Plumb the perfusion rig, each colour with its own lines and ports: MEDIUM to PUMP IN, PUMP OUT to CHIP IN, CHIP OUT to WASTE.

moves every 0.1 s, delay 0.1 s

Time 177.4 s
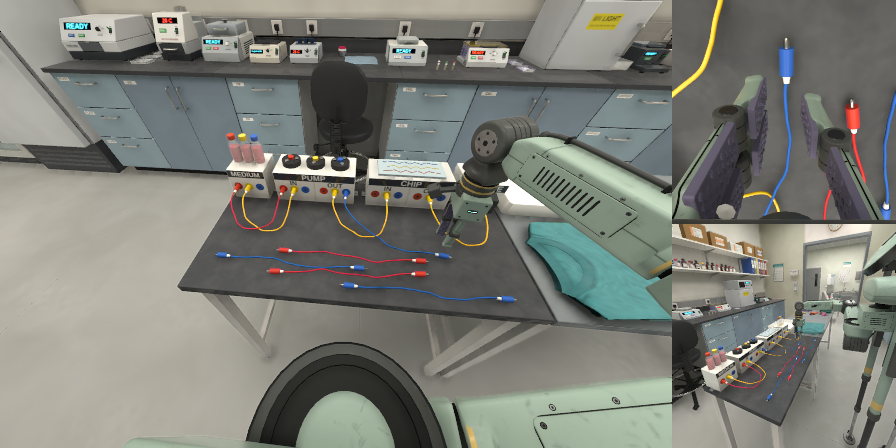C547 R567602340500600500474500403024e585544252 E505547

R500514499500499500500
R499526498
R500533498
R500530499
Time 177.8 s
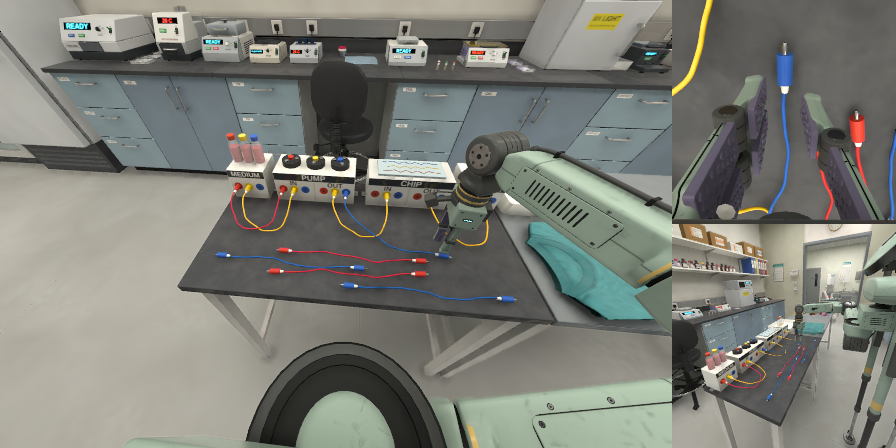C547 R567609340500600500475500403024e586547251 E505547

R500523500e502508501
R500514500
R500507500
hold
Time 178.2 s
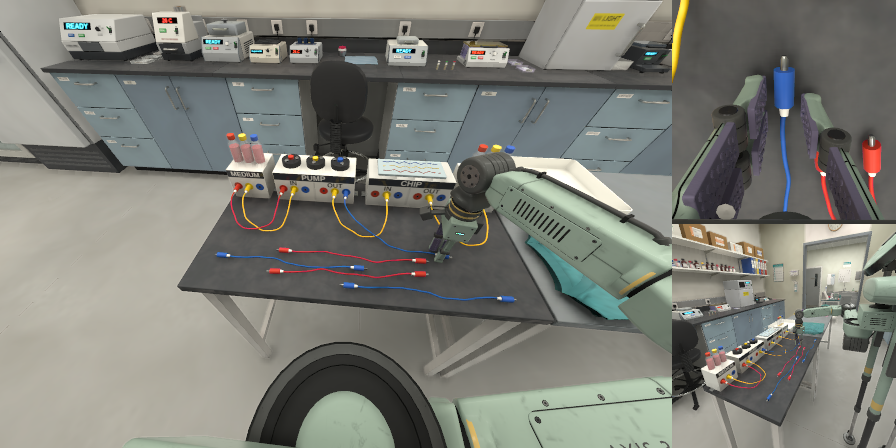C547 R567618339500600500475500403024e587551252 E505547

hold
R500499500500500500476
hold
hold
hold
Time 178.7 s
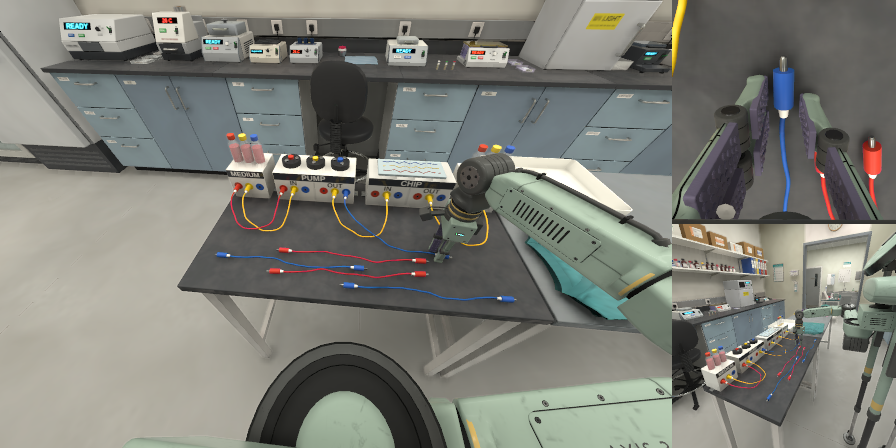C547 R567618339500600500475500403019e587551251 E505547

hold
hold
hold
hold
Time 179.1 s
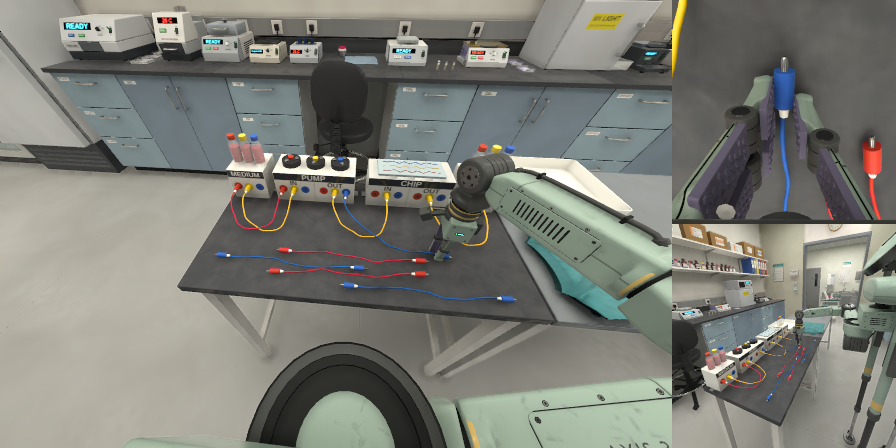C547 R567618339500600500475500403012e587551252 E505547

hold
hold
R500494500500496500500
R499487501500491500500
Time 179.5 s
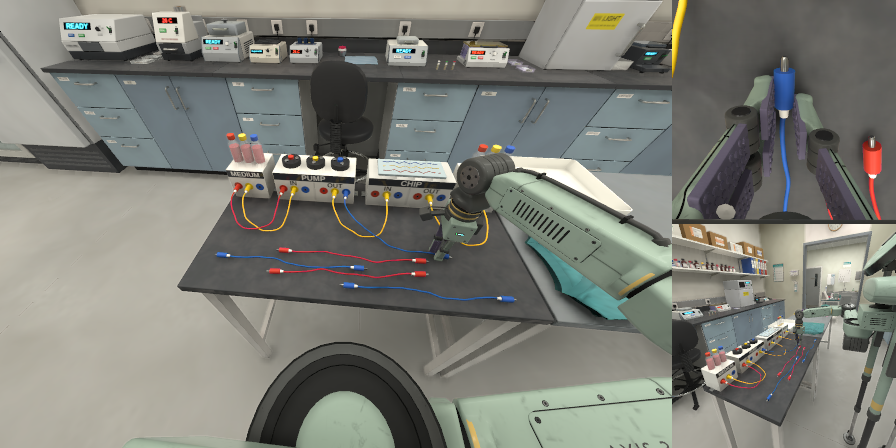C547 R567618339500600500475500403012e587551252 E505547

R498479504500486500500
R496474507500483500500
R493473511500480500500
R490476514500479500500e496491517
